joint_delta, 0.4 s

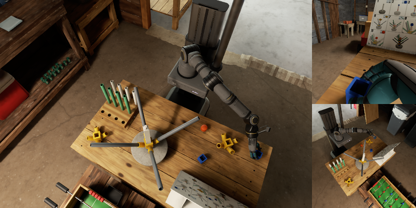R joints -46 76 41 61 64 -42 -27, 369 600 752, 4 64 -77, 100 -6 0, 34, tips 15 16 105, 18 63 106, 3 63 106. Torso joints 477. Base. Camera 927 273 1918, -42 -27 -87, -49 87 -3

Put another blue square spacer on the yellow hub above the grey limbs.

R510471510521520492482485t500508499i500496500m500495499 B500500500
